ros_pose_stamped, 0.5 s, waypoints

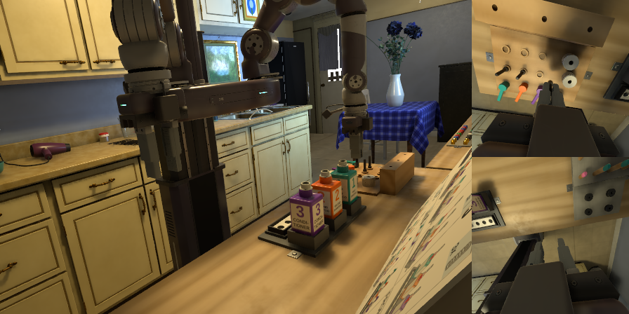R 284 -372 229, -1 0 -100, 1 -100 -1, 30. L 328 288 93, 1 1 -100, 2 -100 -1, 6. Base. Camera 715 -634 347, -69 69 -23, 72 68 -11
right_pose: {position: {x: 0.2844, y: -0.3724, z: 0.2291}, orientation: {x: -1.000, y: -0.007, z: 0.004, w: 0.003}}
right_gripper: {position: 0.0301}
left_pose: {position: {x: 0.3284, y: 0.2885, z: 0.0931}, orientation: {x: -1.000, y: -0.011, z: -0.005, w: 0.003}}
left_gripper: {position: 0.0065}
base: {forward: 0.0000, left: 0.0000, turn_left: 0.000}

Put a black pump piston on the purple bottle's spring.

right_pose: {position: {x: 0.2848, y: -0.3737, z: 0.2285}, orientation: {x: -1.000, y: -0.007, z: 0.004, w: 0.003}}
left_pose: {position: {x: 0.3559, y: 0.1107, z: 0.1721}, orientation: {x: -1.000, y: -0.011, z: -0.003, w: -0.001}}
left_gripper: {position: 0.0039}
